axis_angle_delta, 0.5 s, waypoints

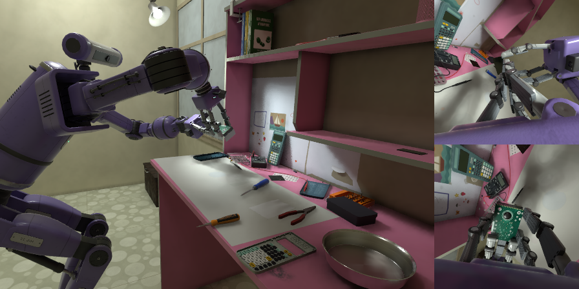R 643 -183 173, 50 6 -87, -84 -20 -50, 61. L 636 -124 156, 18 -98 5, -50 -5 87, 0. Camera 148 -1121 328, 44 87 -21, 89 -45 2

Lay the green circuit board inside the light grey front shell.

right position: 0.0 0.0 0.0; gripper: 5.5
left position: 0.0 0.0 0.0; gripper: 1.1
